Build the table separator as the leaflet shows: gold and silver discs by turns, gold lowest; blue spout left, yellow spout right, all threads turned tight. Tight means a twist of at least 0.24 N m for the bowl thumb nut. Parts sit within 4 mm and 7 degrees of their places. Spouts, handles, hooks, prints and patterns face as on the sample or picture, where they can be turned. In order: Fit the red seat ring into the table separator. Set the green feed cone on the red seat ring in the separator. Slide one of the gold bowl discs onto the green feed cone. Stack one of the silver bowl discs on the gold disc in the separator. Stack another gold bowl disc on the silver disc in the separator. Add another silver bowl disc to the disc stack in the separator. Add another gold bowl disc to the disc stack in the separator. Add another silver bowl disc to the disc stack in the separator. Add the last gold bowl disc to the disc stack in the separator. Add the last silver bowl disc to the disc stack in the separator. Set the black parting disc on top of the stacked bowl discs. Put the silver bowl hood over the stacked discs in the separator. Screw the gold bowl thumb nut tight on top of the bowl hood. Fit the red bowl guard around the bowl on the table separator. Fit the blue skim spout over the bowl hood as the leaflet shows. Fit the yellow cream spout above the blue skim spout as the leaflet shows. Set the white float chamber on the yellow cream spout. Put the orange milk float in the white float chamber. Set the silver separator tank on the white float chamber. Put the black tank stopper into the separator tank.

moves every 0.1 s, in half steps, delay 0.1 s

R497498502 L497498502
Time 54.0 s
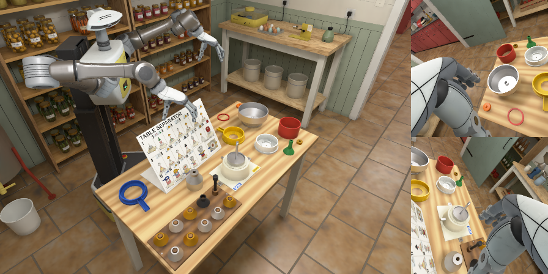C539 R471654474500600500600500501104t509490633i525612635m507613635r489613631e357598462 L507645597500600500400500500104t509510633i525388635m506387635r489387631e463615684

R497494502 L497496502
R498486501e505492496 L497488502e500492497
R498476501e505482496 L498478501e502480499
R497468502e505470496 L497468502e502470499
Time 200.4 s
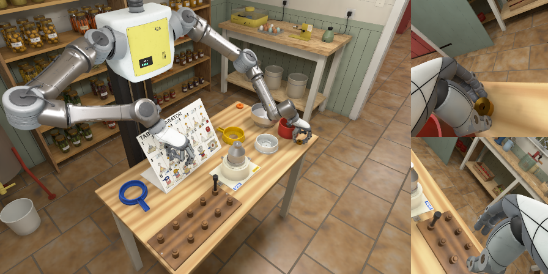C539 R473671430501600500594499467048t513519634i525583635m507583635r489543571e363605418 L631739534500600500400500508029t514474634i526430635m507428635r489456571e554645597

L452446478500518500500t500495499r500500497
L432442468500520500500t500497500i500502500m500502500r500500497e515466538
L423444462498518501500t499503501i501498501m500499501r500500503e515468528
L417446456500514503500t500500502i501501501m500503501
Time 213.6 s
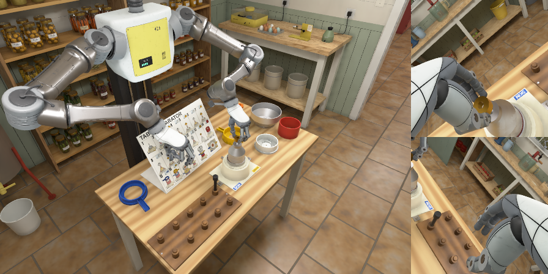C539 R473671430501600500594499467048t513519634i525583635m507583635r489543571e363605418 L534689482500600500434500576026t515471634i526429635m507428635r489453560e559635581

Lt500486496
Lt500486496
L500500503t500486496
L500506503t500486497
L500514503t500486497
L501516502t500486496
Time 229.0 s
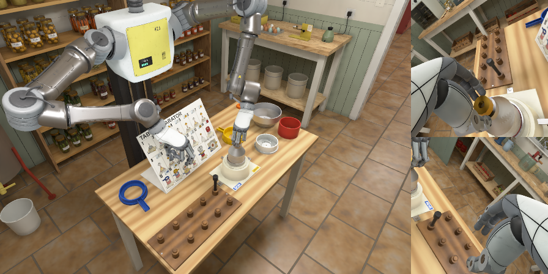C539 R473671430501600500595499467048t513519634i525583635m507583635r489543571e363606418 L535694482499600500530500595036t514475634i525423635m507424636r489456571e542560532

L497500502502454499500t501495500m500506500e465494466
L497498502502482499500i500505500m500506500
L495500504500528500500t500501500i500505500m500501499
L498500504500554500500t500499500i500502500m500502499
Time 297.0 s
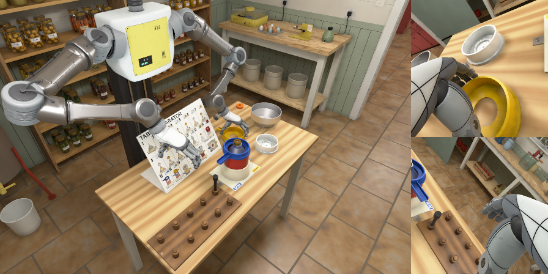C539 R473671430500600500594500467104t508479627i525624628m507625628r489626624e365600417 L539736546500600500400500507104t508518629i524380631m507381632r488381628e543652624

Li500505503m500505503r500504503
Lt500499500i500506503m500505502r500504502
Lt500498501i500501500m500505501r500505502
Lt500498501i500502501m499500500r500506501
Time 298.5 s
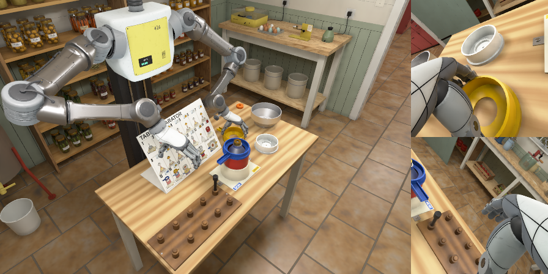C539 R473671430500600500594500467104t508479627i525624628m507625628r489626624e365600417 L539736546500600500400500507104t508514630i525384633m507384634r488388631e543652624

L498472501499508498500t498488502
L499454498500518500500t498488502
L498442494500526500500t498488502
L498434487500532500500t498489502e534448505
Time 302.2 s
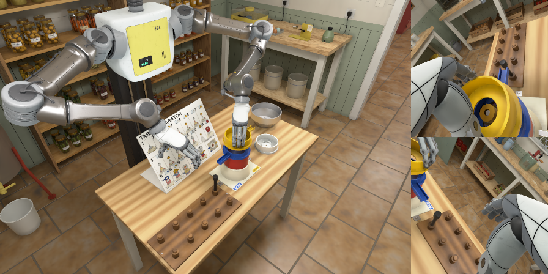C539 R473671430500600500594500467104t508479627i525624628m507625628r489626624e365600417 L533690482501600501511499599104t508515630i525385633m507385634r488389631e567610584

L498528501t496490501
L500518503t496490501m500508501
L500510503t497493501i499508502m500505501r501504501
R500498503 L500506503t499499500i500502500m500501500r500501500
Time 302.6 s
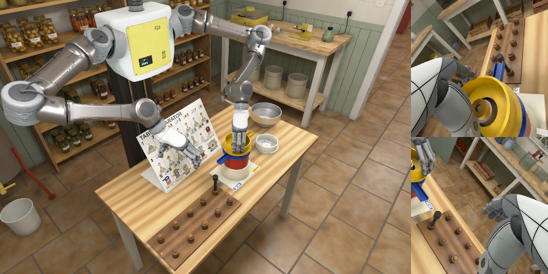C539 R473671430500600500594500467104t508479627i525624628m507625628r489626624e365600417 L533695482501600500511499599104t508515630i525385633m507385634r488389631e567614584

Lt500501500i500499500m500499500r500499500
Lt500501500i500499500
Lt500500499m500499499r500499500
Lt500500499i500500499m500499499r500499500
Lt500503498i500497497m500496497r500496499
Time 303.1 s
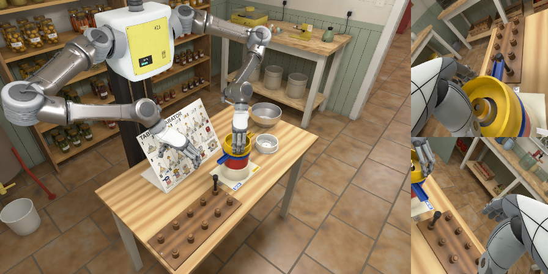C539 R474671430500600500594500467104t508479627i525624628m507625628r489626624e365600417 L533696482501600500511500599104t508517629i525383632m507383633r489387631e566614584

Lt499507498i500492495m500492495r500492496
Lt499506498r500491494
Lt500502499m499496497r500491494
L498490501
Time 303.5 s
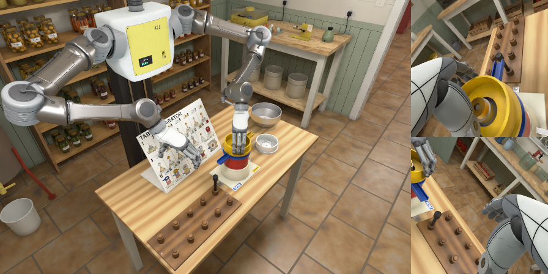C539 R474671430500600500594500467104t508479627i525624628m507625628r489626624e365600417 L533696482501600500511500599104t507523626i525376628m507376629r488379626e566614584

L500478503500498500500
L507462510500490500500
L520446520500480500500
L541452540500474500500
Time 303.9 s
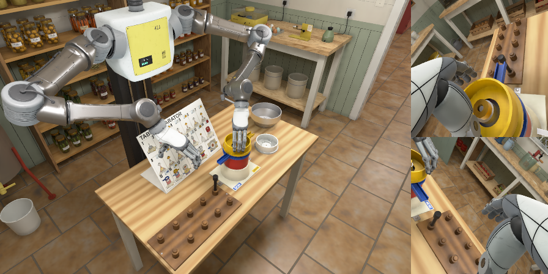C539 R474671429500600500594500467104t508479627i525624628m507625628r489626624e365600417 L534690483501600500506500600104t507522627i525375627m506375628r488375624e568610587

L561474560500470500500
L572500569500472500500e501492573
L576520571500478500500e497496571
L575530569500482500500e494500566
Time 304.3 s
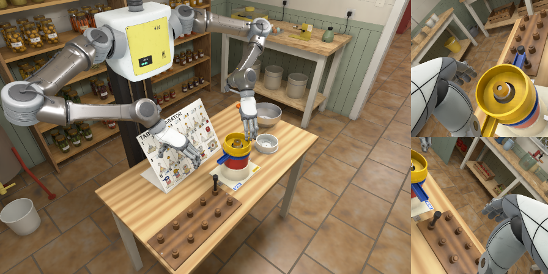C539 R473671430500600500594500467104t508479627i525624628m507625628r489626624e365600417 L547686495501600500485500599104t507522627i525375627m506375628r488374624e568608603

L572534569500482500500e492500560
L571540567500482500500
L570544566499482498500
L566550561499480498500
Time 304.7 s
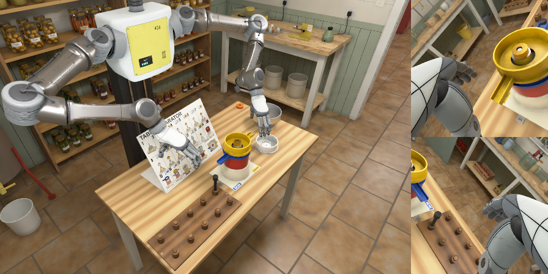C539 R474671430500600500594500467104t508479627i525624628m507625628r489626624e365600417 L564695510500600500472500596104t507522627i525375627m506375628r488374624e565609617

L562558559500478500500
L556568553500478500500
L550578548500476500500
L536582536500476500500e479564505
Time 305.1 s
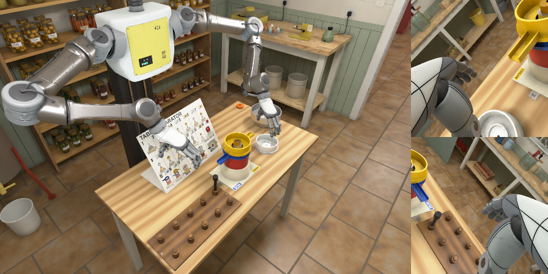C539 R474671430500600500594500467104t508479627i525624628m507625628r489626624e365600417 L577709522500600500456500590104t507522627i525375627m506375628r488374624e561618624

L522582524499478498500e478570496
L511568512500482497500
L504546505500488497500
L498522501499494498500
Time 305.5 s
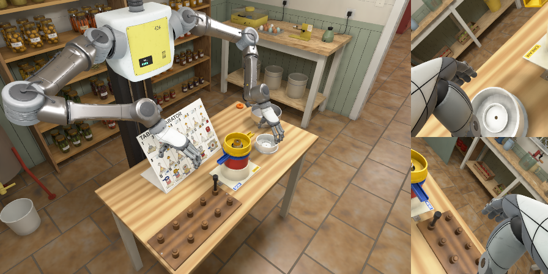C539 R474671430500600500594500467104t508479627i525624628m507625628r489626624e365600417 L582725527500600500443499582104t507522627i525375627m506375628r488374624e557630624

hold
L498500501
hold
hold
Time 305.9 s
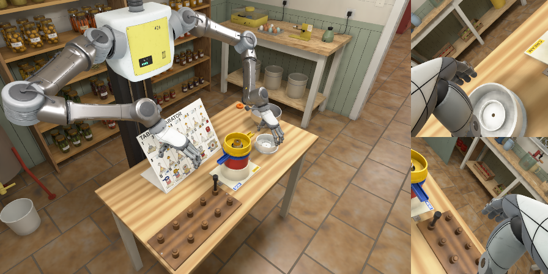C539 R474671430500600500594500467104t508479627i525624628m507625628r489626624e365600417 L582727527500600500442500581104t507522627i525375627m506375628r488374624e556632624

hold
L497496500
hold
L497496500
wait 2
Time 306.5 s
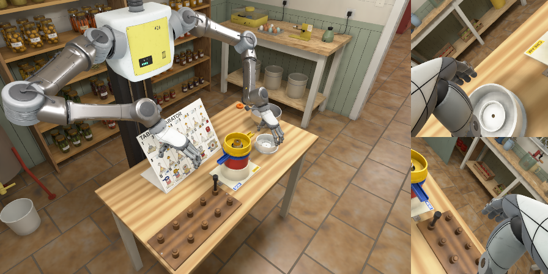C539 R474671430500600500594500467104t508479627i525624628m507625628r489626624e365600417 L582727527500600500442500581104t507522627i525375627m506375628r488374624e556632624

L498500501
L498508501
L497516502500498500500
L497524502
L497530502
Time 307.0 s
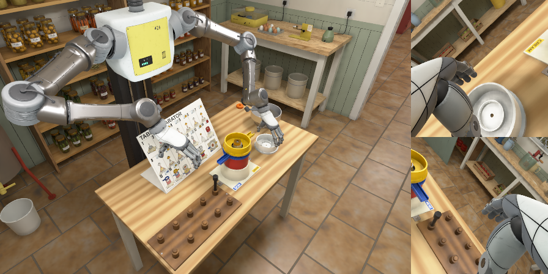C539 R474671430500600500594500467104t508479627i525624628m507625628r489626624e365600417 L581729527500600500441500581104t507522627i525375627m506375628r488374624e555635623

L497526502
L497518502t500498501i500502501m500501501r500502501
L500508503t501495503i500505504m500505504r500505503
L498502501m500505503
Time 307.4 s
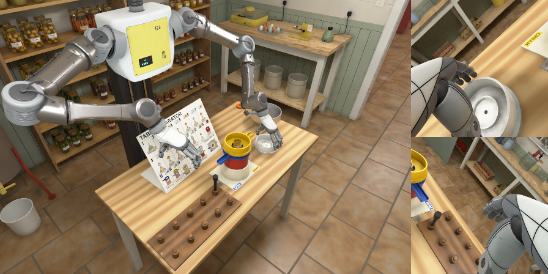C539 R474671430500600500594500467104t508479627i525624628m507625628r489626624e365600417 L581735527500600500441500581104t508521627i525376628m506376628r488375624e553638622

Lt500497501i500506503m500505503r500504503
Lt500500499i500507504m500505503r500504503
Li500507504m500505503r500504503
Lt500499501i500503502m500505503r500505503
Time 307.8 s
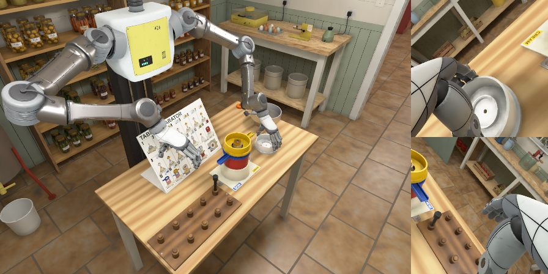C539 R474671430500600500594500467104t508479627i525624628m507625628r489626624e365600417 L581735527500600500441500581104t508517628i525382633m506383633r489381628e553638622

Lt500501500i500500499m500505501r500506502
Lm500505501r500506502
L498500501t500497501i500504501m500501500r500506501
Lt500489503i500508503m500502500
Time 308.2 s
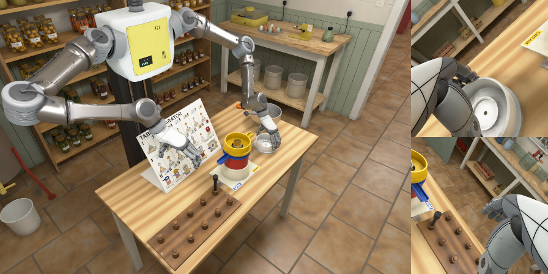C539 R474671430500600500594500467104t508479627i525624628m507625628r489626624e365600417 L581735527500600500441500581104t508519628i525384633m506387635r489388631e553638622

Lt500483505i499511504m500504501r500503500
Lt500483504i499511503m500506501
L498492501t499485503i499512504m500508501r500505501
L498480501t499485503
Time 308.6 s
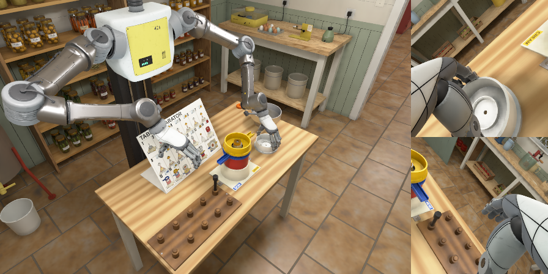C539 R474671430500600500594500467104t508479627i525624628m507625628r489626624e365600417 L581734527500600500441500581104t508515630i525385634m506385635r488388631e554638622

L498456501t499486502i499513504
L500428503t499486502i498514504r501505501e523444508
L498406501t499486502
L497394500t499487502
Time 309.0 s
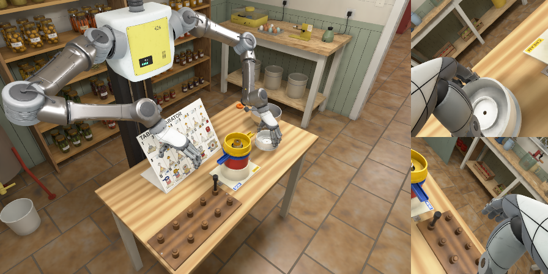C539 R474671430500600500594500467104t508479627i525624628m507625628r489626624e365600417 L581723527500600500441500581104t508515630i526385634m506385635r488388631e557627625

L494392495t498487502
L487392489t498487502
L476396478t498487502
L464402467t498487502r501506501e519446482
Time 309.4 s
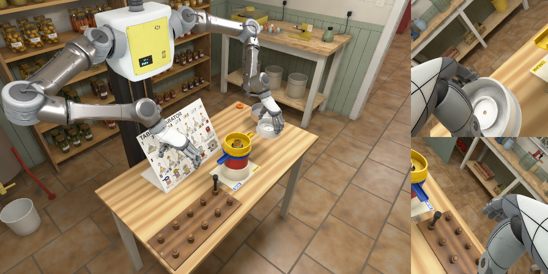C539 R474671430500600500594500467104t508479627i525624628m507625628r489626624e365600417 L580700525501600500441501581104t508515630i526385634m506385635r488388631e561613627

L451414456t498487502m501508501e518464467
L440430445501500502500t498487502e517486456
L432446436t498487502e517502438
L426460432t498487502e515514425
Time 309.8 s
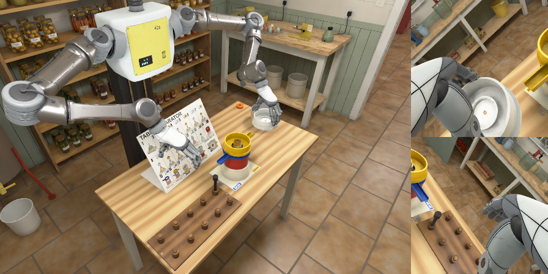C539 R474671430500600500594500467104t508479627i525624628m507625628r489626624e365600417 L569684515500600500441500581104t508515630i526385634m506385635r488388631e565608619

L422474430t498488502e512524417
L421482429t498488502
L420486427t497488502
L421490429t497488502
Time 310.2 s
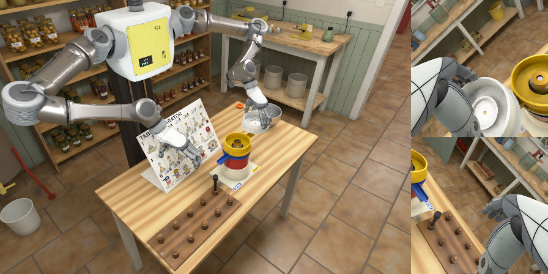C539 R474671430500600500594500467104t508479627i525624628m507625628r489626624e365600417 L552679499500600500441500581104t508515630i526385634m506386635r489389631e567615601

L424496432t497488502e491532403
L429502435t497488502i497513504e487528406
L444508449t497488502e485526425
L465512471t497488502
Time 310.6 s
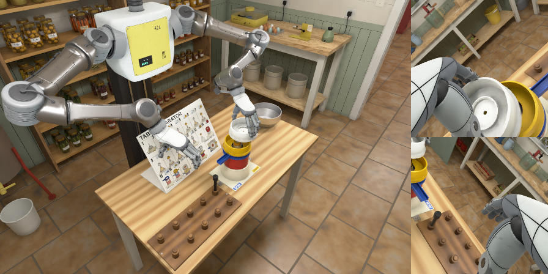C539 R474671430500600500594500467104t508479627i525624628m507625628r489626624e365600417 L536679484500600500441499581104t508515630i526385634m506386635r488389631e564621581

L482512488t497488502
Lt497488502
Lt497488502
Lt497488502
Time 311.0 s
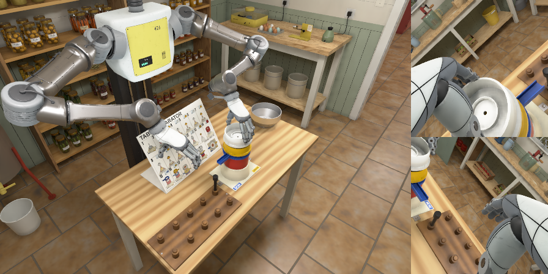C539 R474671430500600500594500467104t508479627i525624628m507625628r489626624e365600417 L533681481500600500441500581104t508516630i525385634m506386635r488389631e563623579

Lt497488502
Lt497488502
Lt497488502r502506501
L501498504t497488502
Lt497488502
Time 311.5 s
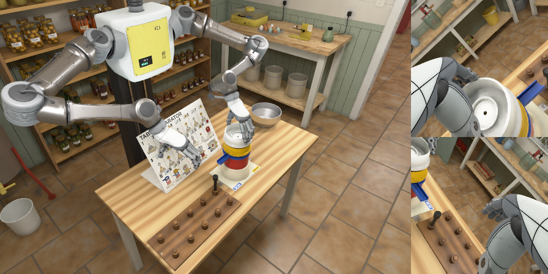C539 R473671430500600500594500467104t508479627i525624628m507625628r489626624e365600417 L533681481500600500441500581104t508516630i525385634m506386635r489389631e563623579

L501498504t497488502
Lt497488502
Lt497488502
Lt497488502
L498500501498500501500t497488502
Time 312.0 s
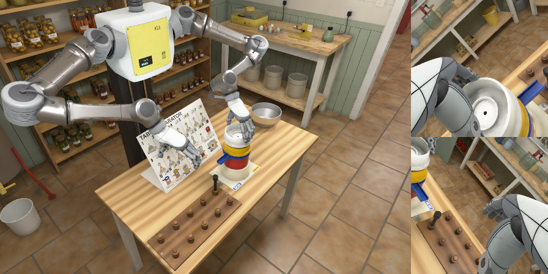C539 R474671430500600500594500467104t508479627i525624628m507625628r489626624e365600417 L533681481500600500441500581104t508516630i525385634m506386635r489389631e563623579

L498504501498500504500t497488502
L500510500498500504500t497488502
L501514502497500502500t497488502
L500512503t497488502
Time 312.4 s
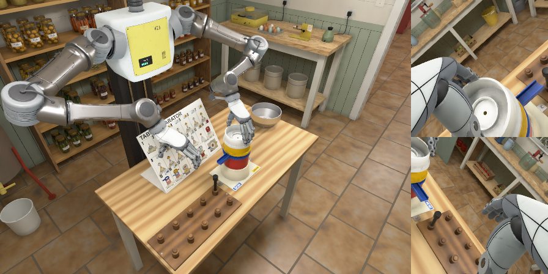C539 R474671430500600500594500467104t508479627i525624628m507625628r489626624e365600417 L533684480497600499441500581104t508516630i525385634m506386635r489389631e563625581

L500510503t498491502i498510503m500506501r501505501
L498506501t499497500i499503501m500502500r500502500
L498502501t500500499i500499500m500499500r500499500
L500500503t500500499
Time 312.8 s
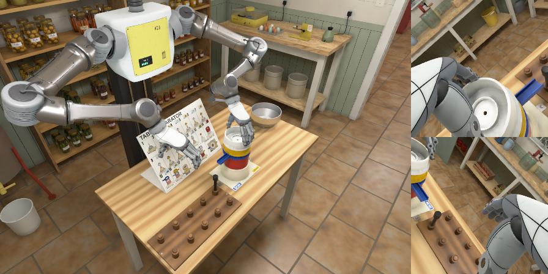C539 R474671430500600500594500467104t508479627i525624628m507625628r489626624e365600417 L533686480497600498441500581104t508517629i526384634m506386635r488389631e562627581

Lt500501499i500499499m500499499r500499500
Li500499499m500499499r500499500
Lt500502499i500493497m500497498r500497499
Lt499505498i499494495m500492495r500492496
